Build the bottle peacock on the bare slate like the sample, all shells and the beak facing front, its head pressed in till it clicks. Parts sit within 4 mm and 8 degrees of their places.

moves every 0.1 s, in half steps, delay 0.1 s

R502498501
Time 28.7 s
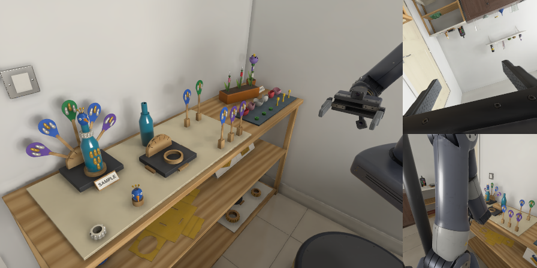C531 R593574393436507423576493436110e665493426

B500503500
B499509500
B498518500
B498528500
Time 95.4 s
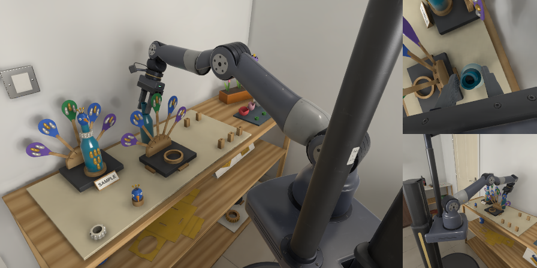C531 R445613477471591472431501573036e522549435

hold
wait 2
R504494499500500500495
R504472499
R504444499500502500500
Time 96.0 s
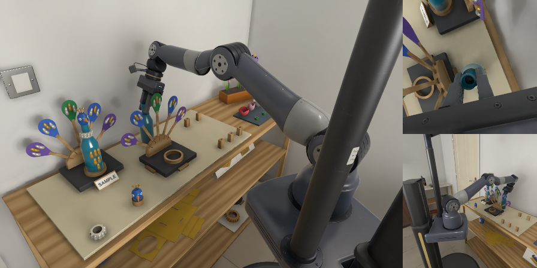C531 R445613477471591471431501573022e522549435

R502412499502512501500
R504398499501522502500
R504398499501530502500
R504416501500534500500
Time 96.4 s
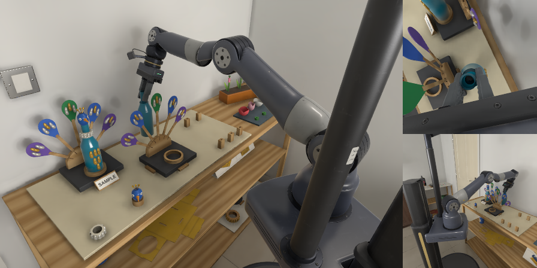C531 R445597477469591474438501578022e524542433

R504426499500538500500
R506430498501538502500
R510430497501538502500
R510430497500538500500
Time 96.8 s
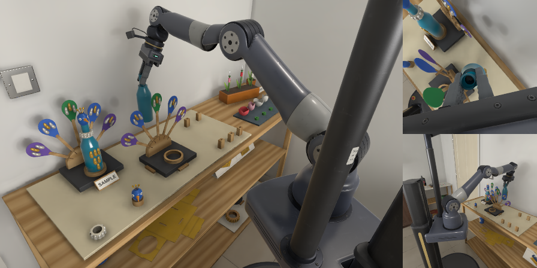C531 R446580478462591486465500594022e529528426

R512430497498538501500
R514432496499538502500
R518432497501538502500
R520434497502538499500
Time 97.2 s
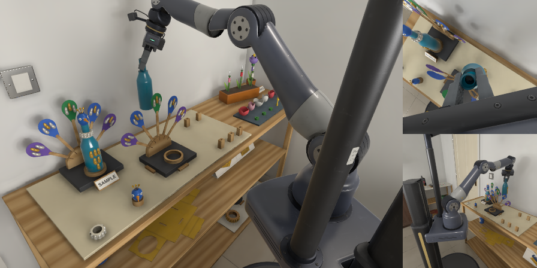C531 R448566477459591496493501600022e534520421

R525436493500538500500
R529436492499538502500
R532438489501538502500
R536444488500538500500
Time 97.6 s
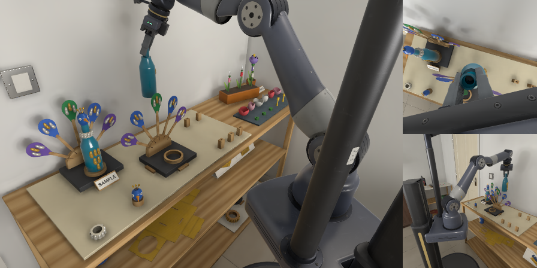C531 R452555476460591507518501598022e538514416

R544450486500538500500
R554458486500538500500
R561468480501538502500
R562482477500538500500
